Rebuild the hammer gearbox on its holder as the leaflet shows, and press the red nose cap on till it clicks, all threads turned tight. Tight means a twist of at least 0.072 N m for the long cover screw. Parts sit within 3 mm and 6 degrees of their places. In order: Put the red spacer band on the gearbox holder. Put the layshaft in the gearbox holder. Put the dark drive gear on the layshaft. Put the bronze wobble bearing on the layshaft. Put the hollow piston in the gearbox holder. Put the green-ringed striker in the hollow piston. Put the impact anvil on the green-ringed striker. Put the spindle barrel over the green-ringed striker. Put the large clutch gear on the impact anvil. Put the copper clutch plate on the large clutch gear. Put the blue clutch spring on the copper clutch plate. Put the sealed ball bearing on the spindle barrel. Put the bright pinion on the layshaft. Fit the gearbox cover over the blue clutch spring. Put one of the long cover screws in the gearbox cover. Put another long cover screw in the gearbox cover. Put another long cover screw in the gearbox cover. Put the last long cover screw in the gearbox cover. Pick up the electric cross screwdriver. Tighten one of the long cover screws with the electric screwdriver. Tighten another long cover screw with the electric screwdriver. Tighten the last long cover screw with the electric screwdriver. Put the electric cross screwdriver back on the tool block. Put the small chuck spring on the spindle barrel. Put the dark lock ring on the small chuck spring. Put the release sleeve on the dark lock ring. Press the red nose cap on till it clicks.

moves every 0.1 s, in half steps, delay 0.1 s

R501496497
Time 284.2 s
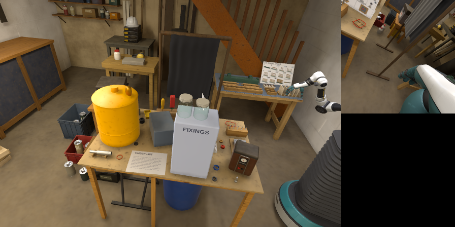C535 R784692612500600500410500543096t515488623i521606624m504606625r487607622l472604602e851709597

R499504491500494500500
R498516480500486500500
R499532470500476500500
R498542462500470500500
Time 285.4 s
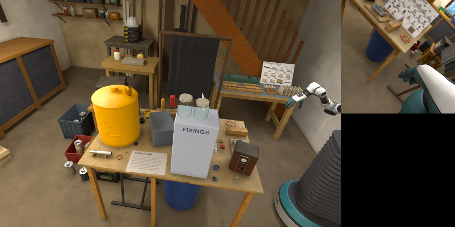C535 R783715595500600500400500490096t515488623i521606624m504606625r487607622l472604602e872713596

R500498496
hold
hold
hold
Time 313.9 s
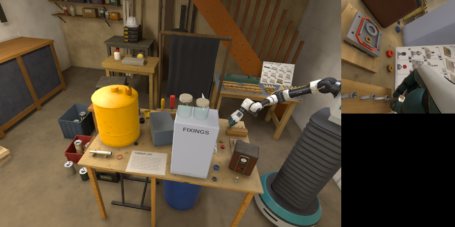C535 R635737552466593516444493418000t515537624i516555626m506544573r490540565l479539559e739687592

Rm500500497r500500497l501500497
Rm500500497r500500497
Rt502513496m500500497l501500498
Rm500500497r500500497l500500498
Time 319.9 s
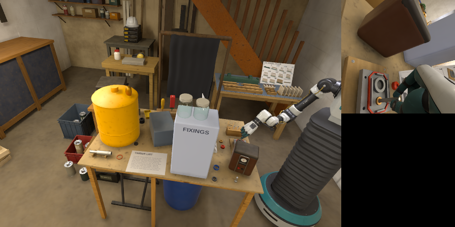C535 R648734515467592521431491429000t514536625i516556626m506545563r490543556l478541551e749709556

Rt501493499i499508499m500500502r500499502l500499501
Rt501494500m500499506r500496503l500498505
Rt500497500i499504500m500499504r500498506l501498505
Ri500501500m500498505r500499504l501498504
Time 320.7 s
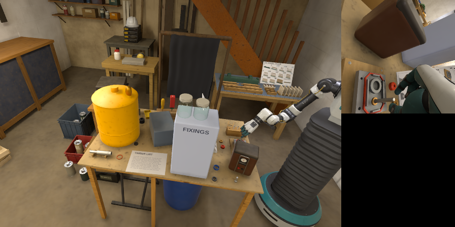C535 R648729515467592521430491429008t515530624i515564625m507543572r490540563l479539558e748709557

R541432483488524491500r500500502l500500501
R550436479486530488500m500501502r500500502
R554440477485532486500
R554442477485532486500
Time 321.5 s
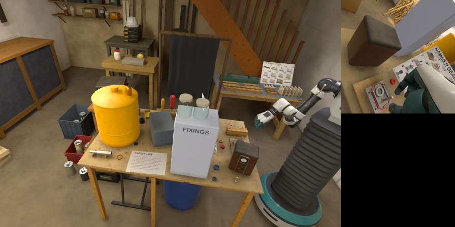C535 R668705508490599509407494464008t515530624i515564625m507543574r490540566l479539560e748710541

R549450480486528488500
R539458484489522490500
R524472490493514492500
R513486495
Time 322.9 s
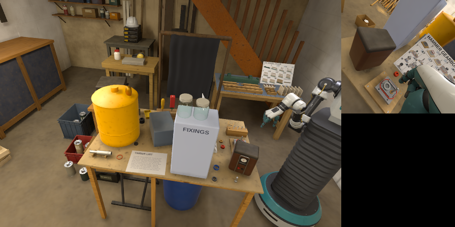C535 R678695504500600500401500483061t515496625i515600625m507544574r490540566l479539560e749708525

hold
Ri500501500
hold
hold
B503501500
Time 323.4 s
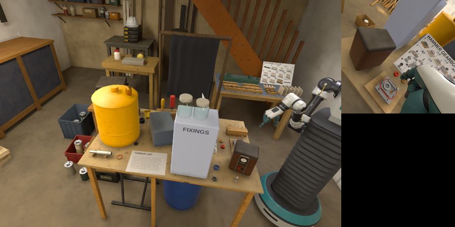C535 R678695504500600500401500483072t515488623i515606624m507544574r490540566l479539560e749708525

B507503500
B510505499
B514507498
B518509498
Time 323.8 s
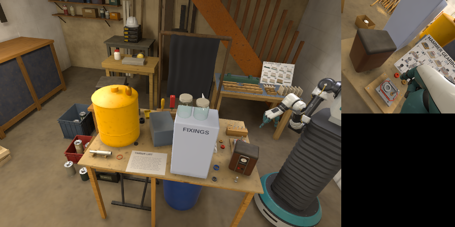C535 R677695501500600500401500484072t515488623i515605624m507544574r490540566l479539560e747708522

B521511498
B524512498
B527513498
B530515497
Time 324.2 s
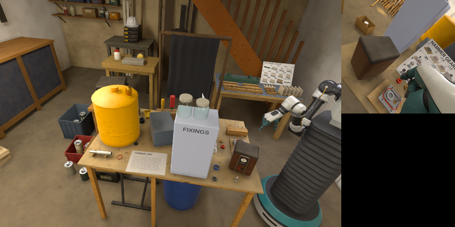C535 R671695492500600500401500484072t515488623i515605624m507544574r490540566l479539560e743708514

B533517496
B536518496
B539519497
B541520496
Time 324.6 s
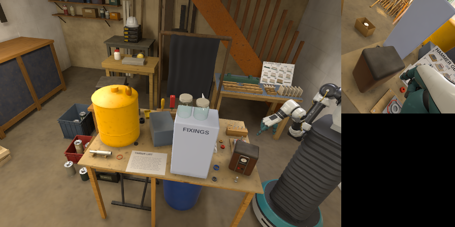C535 R663695479500600500401500485072t515488623i515605624m507544574r490540566l479539560e735708501

B543521496
B546523496
B548524495
B549524495
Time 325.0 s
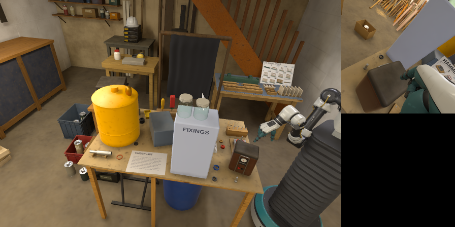C535 R652695463500600500401500487072t515488623i515605624m507544574r490540566l479539560e725708484

B551525495
B551525495
B553526495
B553526495
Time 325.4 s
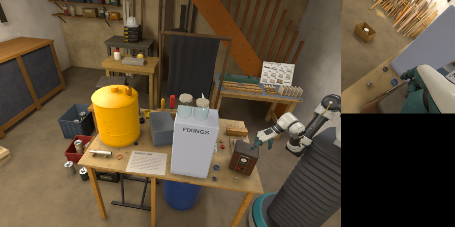C535 R639695444500600500401500488072t515488623i515605624m507544574r490540566l479539560e712708464

B554527495
B554527495
B554526495
B554526495
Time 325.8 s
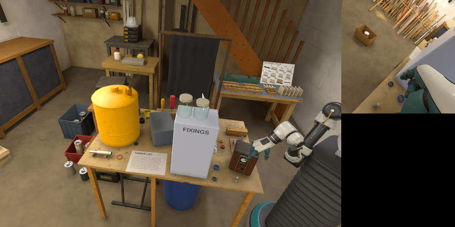C535 R625695424500600500401500490072t515488623i515605624m507544574r490540566l479539560e699708443

B554526494
B552526494
B551525495
B549524496
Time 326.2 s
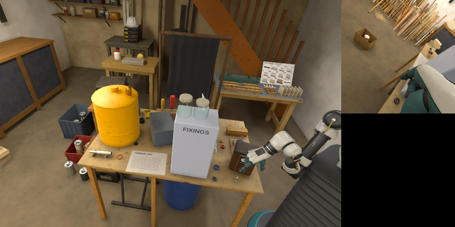C535 R611695405500600500400500491072t515488623i515605624m507544574r490540566l479539560e685708423

B548524496
B547523495
B544522495
B543521496
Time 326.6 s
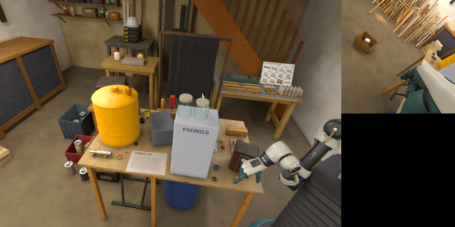C535 R599695387500600500400500493072t515488623i515605624m507544574r490540566l479539560e672708405

B540520496
B537518496
B534517497
B532516497
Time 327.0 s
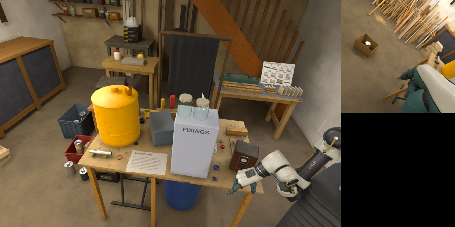C535 R588695374500600500400500494072t515488623i515605624m507544574r490540566l479539560e662708390

B529514497
B525512498
B521511498
B519510498
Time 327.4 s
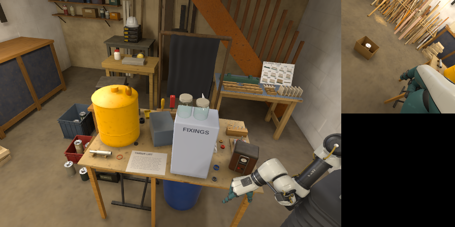C535 R580695364500600500400500494072t515488623i515605624m507544574r490540566l479539560e654708379

B515507498
B511505499
B508504500
hold
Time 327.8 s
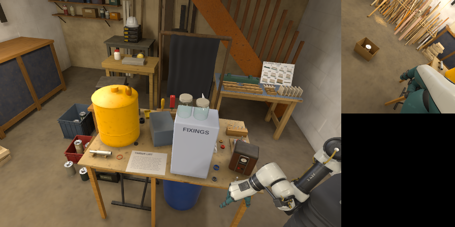C535 R577695359500600500400500495072t515488623i515605624m507544574r490540566l479539560e649708373

B502501499
B503500497
B505500495
B508501493
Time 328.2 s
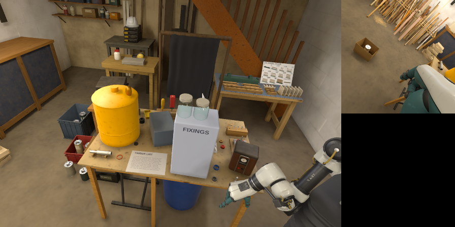C535 R576695359500600500400500495072t515488623i515605624m507544574r490540566l479539560e648708372

B512502491
B516502488
B518501485
B521502483
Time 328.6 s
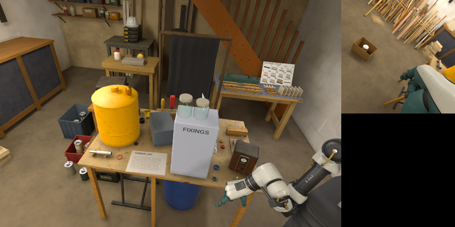C535 R572695360500600500400500499072t515488623i515605624m507544574r490540566l479539560e645708370

B524502481
B527502478
B530502476
B532503474
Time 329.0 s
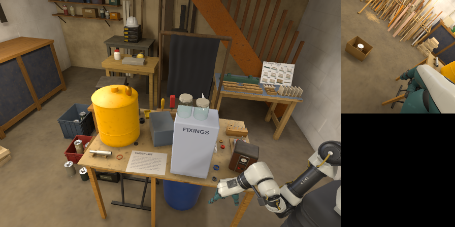C535 R564695362500600500400500505072t515488623i515605624m507544574r490540566l479539560e638708368

B534503473
B536503471
B539503468
B542503466
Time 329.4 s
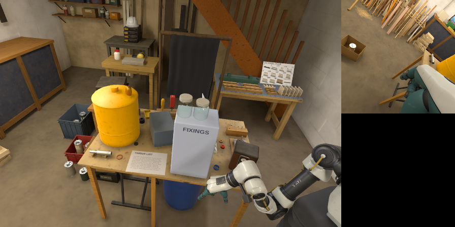C535 R552695366500600500401500513072t515488623i515605624m507544574r490540566l479539560e627708366

B544503465
B545503464
B546504463
B548504461
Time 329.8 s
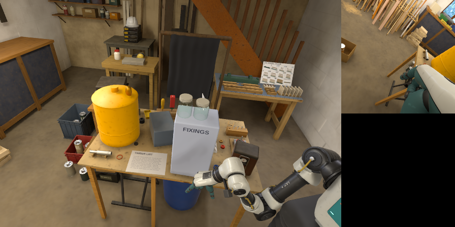C535 R538695373500600500403500524072t515488623i515605624m507544574r490540566l479539560e614708365

B549503460
B550503459
B552504458
B552504458
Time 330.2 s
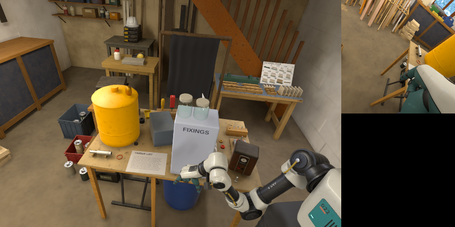C535 R524695382500600500406500535072t515488623i515605624m507544574r490540566l479539560e598708365

B553503458
B555503457
B555504456
B554504456
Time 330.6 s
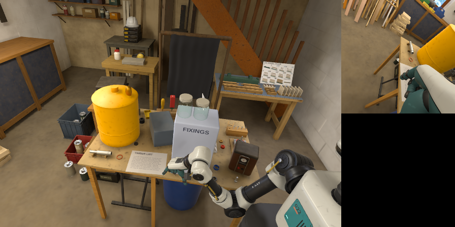C535 R510695394500600500412500547072t515488623i515605624m507544574r490540566l479539560e581708368

B554504456
B553503457
B554503456
B552504458
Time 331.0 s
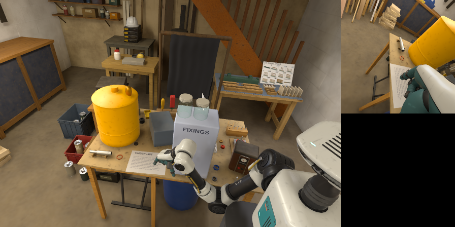C535 R497695407500600500419500558072t515488623i515605624m507544574r490540566l479539560e564708372

B552504458
B551503459
B550503460
B549504461
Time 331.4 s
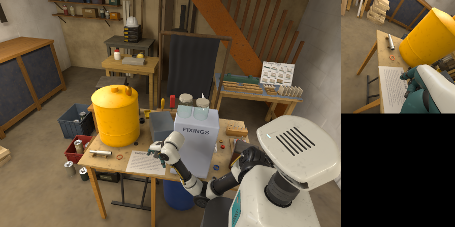C535 R487695422500600500427500568072t515488623i515605624m507544574r490540566l479539560e549708379

B548504462
B546503463
B543503465
B542503466
